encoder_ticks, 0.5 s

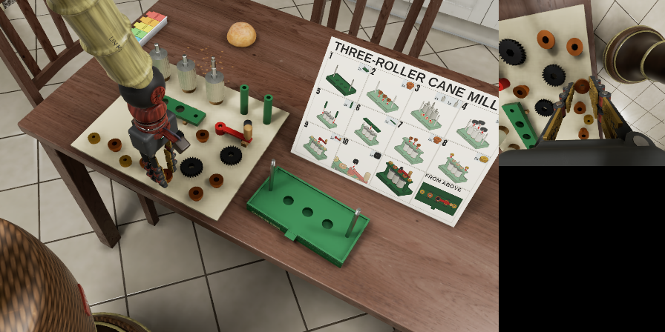R joints -28 23 36 104 1 16 -92, 441 221 59, 0 1 -100, -88 -47 -1, 31. Torso joints 258. Camera 356 -373 898, 26 51 -82, 90 -44 1
1730,2314,2453,3237,2063,2227,1005,31,258

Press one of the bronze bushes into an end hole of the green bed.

1841,2280,2388,3204,2057,2363,900,24,258
